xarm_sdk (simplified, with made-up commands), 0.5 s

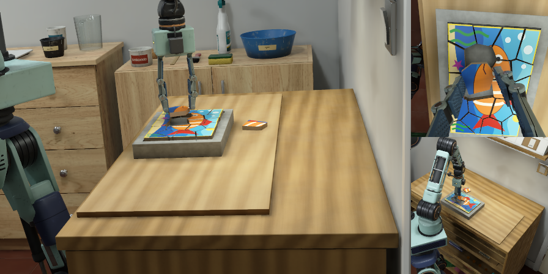R 327 354 99, -1 0 -100, 65 76 -1, 52. Base. Camera 1410 -860 491, -61 74 -29, 78 62 -7
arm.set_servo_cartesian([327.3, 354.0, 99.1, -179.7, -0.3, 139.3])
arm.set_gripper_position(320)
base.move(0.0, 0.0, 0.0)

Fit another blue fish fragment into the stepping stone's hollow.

arm.set_servo_cartesian([317.0, 375.1, 93.8, -179.9, -0.1, 124.9])
arm.set_gripper_position(260)
base.move(-0.1, 0.2, 0.0)
